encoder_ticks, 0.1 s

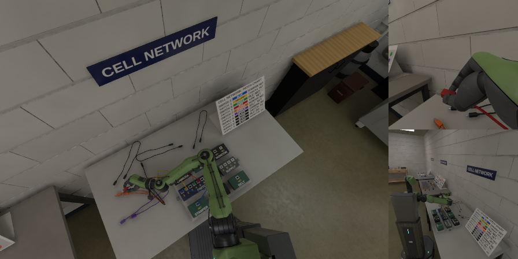R joints -12 80 117 -43 126, 558 -425 1003, 75 22 -63, 56 -72 41, 2, tips 20 35 124, 16 57 125, 6 45 62, -10 43 56. Torso joints 635. Base. Camera 217 -233 2116, -8 -41 -91, -99 15 2
1907,2955,3382,1563,3484,2,20,35,124,16,57,125,6,45,62,-10,43,56,635,0,0,2048

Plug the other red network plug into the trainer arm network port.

1894,2944,3368,1655,3450,0,19,61,113,21,30,113,6,45,62,-10,43,56,635,0,0,2048
